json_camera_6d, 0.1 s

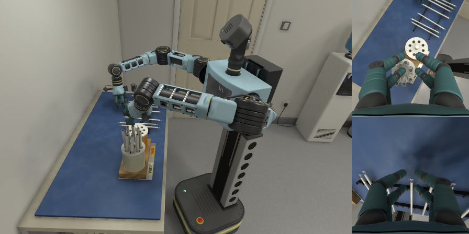R -327 -69 1322, 9 90 43, 0 -43 90, 14, tips 19 -15 131, 19 15 131, -19 15 131, -19 -16 131. L -159 4 863, -32 37 87, 87 -24 42, 19, tips 19 18 131, 19 -18 131, -19 -18 131, -19 18 131. Base. Camera 795, 7 -81 -58
{"right": {"position": [-0.327, -0.069, 1.322], "rotation": [-0.996, 0.081, 0.042, 0.003, -0.432, 0.902], "gripper": 0.014, "thumb": [0.019, -0.015, 0.131], "index": [0.019, 0.015, 0.131], "middle": [-0.019, 0.015, 0.131], "ring": [-0.019, -0.016, 0.131]}, "left": {"position": [-0.159, 0.004, 0.863], "rotation": [-0.369, -0.897, 0.244, 0.873, -0.244, 0.423], "gripper": 0.019, "thumb": [0.019, 0.018, 0.131], "index": [0.019, -0.018, 0.131], "middle": [-0.019, -0.018, 0.131], "ring": [-0.019, 0.018, 0.131]}, "base": [0.000, 0.000, 0.000]}

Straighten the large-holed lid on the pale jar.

{"right": {"position": [-0.327, -0.069, 1.322], "rotation": [-0.996, 0.081, 0.042, 0.003, -0.434, 0.901], "gripper": 0.014, "thumb": [0.019, -0.014, 0.131], "index": [0.019, 0.015, 0.131], "middle": [-0.019, 0.015, 0.131], "ring": [-0.019, -0.016, 0.131]}, "left": {"position": [-0.168, 0.005, 0.848], "rotation": [-0.468, -0.871, 0.151, 0.777, -0.324, 0.540], "gripper": 0.019, "thumb": [0.019, 0.018, 0.131], "index": [0.019, -0.018, 0.132], "middle": [-0.019, -0.018, 0.131], "ring": [-0.019, 0.017, 0.131]}, "base": [0.000, 0.000, 0.000]}
